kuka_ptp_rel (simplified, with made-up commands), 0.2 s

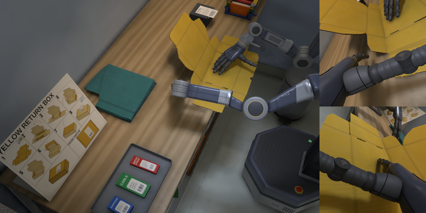R joints 0 23 -8 87 35 -81 -48, 507 -46 783, 6 9 -99, 50 86 10, 96, tips 122 1 31, 30 138 104, 4 154 102, -16 139 103, -35 114 95. L joints 31 71 -56 27 88 -80 -82, 641 290 826, 0 0 -100, -37 93 0, 96, tips 122 -1 31, 29 -132 108, 4 -154 102, -17 -137 105, -33 -114 95. Torso joints 521. Base. Camera 312 1185 2008, 27 -54 -79, -90 -44 -1

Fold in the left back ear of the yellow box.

R: PTP_REL {A1 0.00, A2 -0.02, A3 0.00, A4 0.08, A5 -0.01, A6 -0.04, A7 0.02}
L: PTP_REL {A1 2.03, A2 -2.58, A3 -1.60, A4 7.81, A5 -2.38, A6 1.66, A7 6.54}
